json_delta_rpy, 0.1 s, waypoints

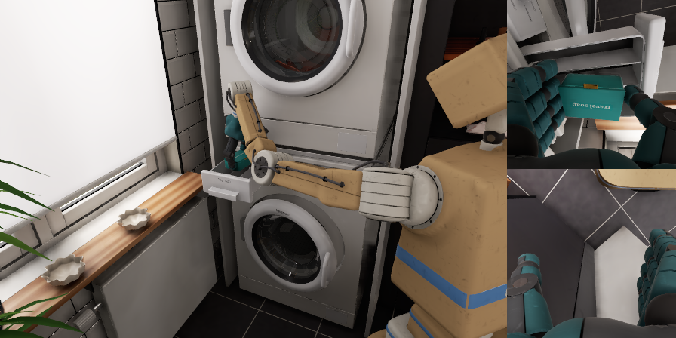R 373 -258 493, 0 0 -100, 0 100 0, 156, tips 0 -96 181, 43 93 184, 14 93 184, -14 93 184, -43 93 184. L 745 359 865, 18 -2 -98, -57 82 -12, 93, tips 0 60 180, 43 -58 183, 14 -58 183, -14 -58 183, -43 -58 183. Camera -418 663 1424, 85 -25 -46, -31 -95 -5

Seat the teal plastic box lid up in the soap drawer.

{"right": {"position": {"x": -1.0, "y": 0.2, "z": 0.3}, "rotation": {"roll": 0.1, "pitch": -0.1, "yaw": 0.0}}, "left": {"position": {"x": 33.6, "y": 30.6, "z": 13.3}, "rotation": {"roll": 0.2, "pitch": -0.2, "yaw": 9.3}, "grip": 0.50, "thumb": {"thumb_x": 0.0, "thumb_y": -16.9, "thumb_z": 0.0}, "index": {"index_x": 0.0, "index_y": 8.9, "index_z": 0.0}, "middle": {"middle_x": 0.0, "middle_y": 9.9, "middle_z": 0.0}, "ring": {"ring_x": 0.0, "ring_y": 9.9, "ring_z": 0.0}, "little": {"little_x": 0.0, "little_y": 8.3, "little_z": 0.1}}}
